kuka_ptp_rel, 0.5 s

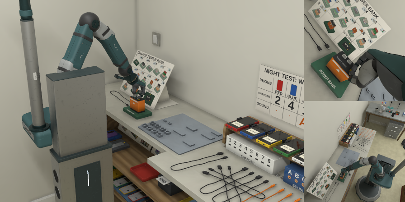R joints 78 23 126 -6 0, 182 -484 107, 0 0 -100, 22 -98 0, 0, tips 17 36 113, 18 52 113, 7 44 67. Torso joints 664. Base. Camera -1641 599 960, 78 -50 -38, -54 -84 0

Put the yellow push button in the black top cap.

PTP_REL {A1 -0.93, A2 -12.18, A3 5.67, A4 6.42, A5 0.18}
GRIP(47.2)
SET_thumb({thumb_x -1.3, thumb_y -13.7, thumb_z 2.0})
SET_index({index_x -0.5, index_y 13.9, index_z 1.7})
SET_middle({middle_x -0.9, middle_y -0.4, middle_z 2.7})
